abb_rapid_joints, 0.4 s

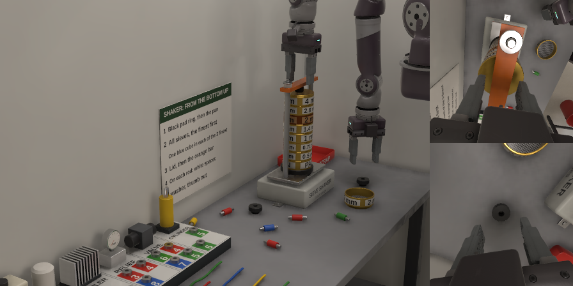R joints -11 43 68 74 3 -5 -123, 316 -141 83, 0 0 -100, 75 66 0, 56. L joints -24 33 23 87 0 37 -67, 454 11 332, 1 0 -100, -100 2 -1, 48. Torso joints 891. Base. Camera -358 1722 776, 51 -80 -32, -85 -53 -1
T_ROB_R: MoveAbsJ [-11.0,43.5,67.6,73.5,2.6,-5.0,-123.0], vmax, fine, tool0;
T_ROB_R: g_MoveTo 56.4;
T_ROB_L: MoveAbsJ [-24.4,32.6,22.7,87.1,0.0,37.1,-66.8], vmax, fine, tool0;
T_ROB_L: g_MoveTo 48.1;
Set_torso [890.8];
Set_base [0.0,0.0,0.0];

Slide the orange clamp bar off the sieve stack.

T_ROB_L: MoveAbsJ [-24.3,33.4,23.3,87.0,0.0,35.7,-66.8], vmax, fine, tool0;
Set_base [0.0,0.1,0.0];
